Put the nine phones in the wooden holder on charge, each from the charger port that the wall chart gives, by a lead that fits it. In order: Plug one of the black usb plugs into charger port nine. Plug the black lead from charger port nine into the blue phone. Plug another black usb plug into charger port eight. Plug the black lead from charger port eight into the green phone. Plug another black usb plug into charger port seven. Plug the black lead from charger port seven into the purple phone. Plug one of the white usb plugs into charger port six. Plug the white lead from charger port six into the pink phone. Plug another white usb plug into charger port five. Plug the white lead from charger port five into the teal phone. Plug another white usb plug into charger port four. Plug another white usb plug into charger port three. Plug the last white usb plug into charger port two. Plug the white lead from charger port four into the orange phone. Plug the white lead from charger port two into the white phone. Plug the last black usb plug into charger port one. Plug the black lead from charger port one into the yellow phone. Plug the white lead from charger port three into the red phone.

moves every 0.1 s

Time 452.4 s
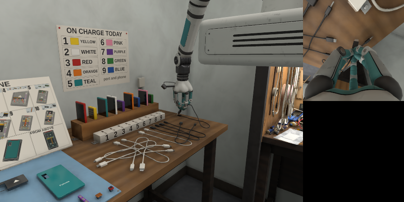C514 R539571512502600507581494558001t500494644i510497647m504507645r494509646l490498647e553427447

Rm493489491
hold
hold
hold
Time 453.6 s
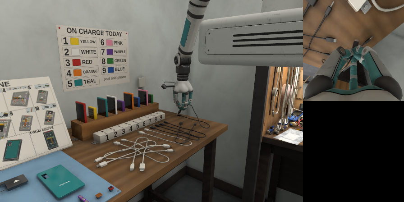C514 R539571512502600507581494558000t500494644i510497647m504507644r494509646l490498647e553427447

hold
Ri497500497m493489491r504494498l506500497
Ri506497501r508488492l514503492
hold
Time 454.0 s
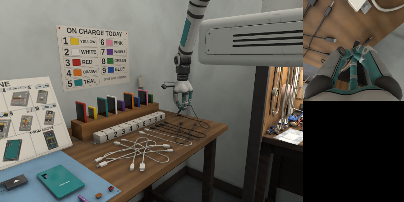C514 R539571512502600507581494558000t500494645i513497647m504506643r494509647l490498647e553427447

Ri506497500m492489491
Ri506498500
Ri506498500
Ri506498500
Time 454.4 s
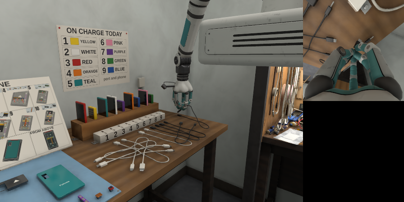C514 R539571512502600507581494558000t500494645i519494647m504505643r494509647l490498647e553427447

Ri506498499
Ri506498499
Ri506498499
Ri507498499
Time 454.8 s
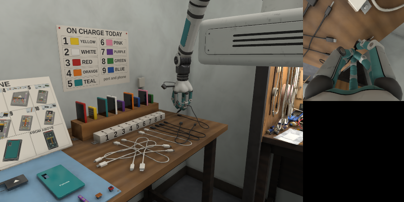C514 R539571512502600507581494558000t500494645i526492646m504505643r494509647l490498647e553427447

Ri508497500
Ri509497501
Ri510497501
Ri510497501
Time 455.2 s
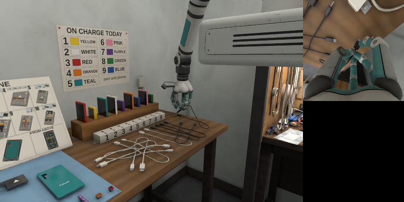C514 R539571512502600507581494558000t500494645i535489646m504505643r494509647l490498647e553427447

Ri510497500
Ri510497500
hold
Ri505498500
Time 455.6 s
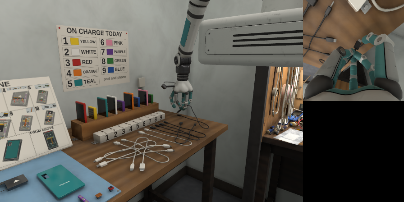C514 R539571512502600507581494558000t500494645i545486647m504505643r494509647l490498647e553427447

hold
hold
hold
hold
